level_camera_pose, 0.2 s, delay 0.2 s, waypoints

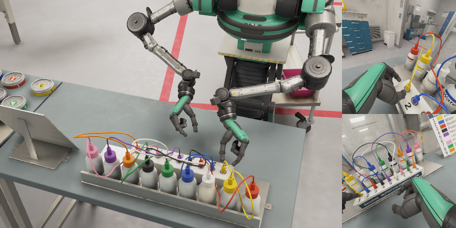R 36 995 1092, 42 56 -71, -86 0 -51, 16, tips 15 25 124, 16 69 126, 6 43 74, -10 40 66, -21 40 59. L 162 983 931, -36 73 -58, -85 0 53, 15, tips 16 -26 124, 15 -67 125, 7 -44 65, -9 -41 59, -22 -41 54. Base. Camera 1072, -2 64 77, 100 3 0
R509749523542556429414500449016t500500500i500500500m500500500r500500500l500500500 L540746483464573442415500553015t500500500i500500500m500500500r500500500l500500500 B500500500

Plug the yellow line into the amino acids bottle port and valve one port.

R509745528541560432414500449015l500500499 L558743493446569452433500575017t499501500i500499500m500500506r500500504l500501504
